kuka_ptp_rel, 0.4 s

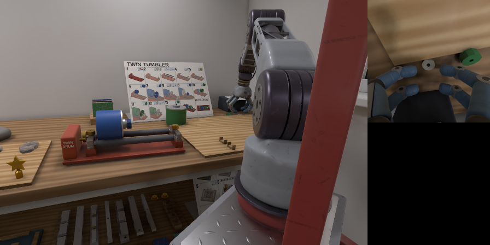R joints 60 60 55 4 55 -111, 698 -673 16, 13 -11 -99, 65 76 0, 36, tips 18 -26 130, 18 26 131, -18 26 131, -18 -26 131. Torso joints 382. Base. Camera 205 420 290, 60 -75 -28, -78 -63 3

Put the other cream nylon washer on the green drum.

PTP_REL {A1 -0.01, A2 0.95, A3 0.34, A4 0.05, A5 -1.28, A6 -0.10}
GRIP(31.6)
SET_thumb({thumb_x 0.0, thumb_y 0.8, thumb_z 0.0})
SET_index({index_x 0.0, index_y 0.5, index_z 0.7})
SET_middle({middle_x 0.0, middle_y 2.2, middle_z 0.7})
SET_ring({ring_x 0.0, ring_y -0.6, ring_z 0.7})
